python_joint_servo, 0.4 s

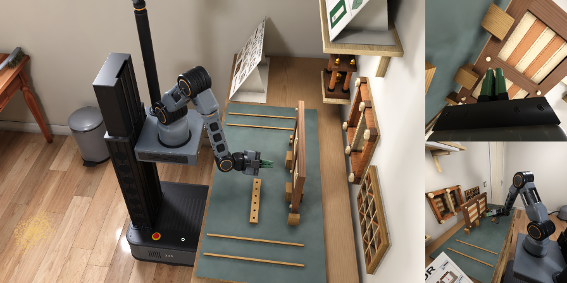R joints 41 31 128 118 64 68, 499 -183 109, 94 23 -25, 2 69 72, 4. Torso joints 502. Base. Camera 458 -1241 1322, -12 69 -72, 99 14 -3
arm.servo_j([0.711, 0.534, 2.234, 2.068, 1.117, 1.182])
arm.gripper.move(0.004)
torso.move(0.502)
base.move(0.000, 0.000, 0.000)

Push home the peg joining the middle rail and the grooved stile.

arm.servo_j([0.811, 0.233, 2.370, 1.894, 1.102, 1.353])
arm.gripper.move(0.040)
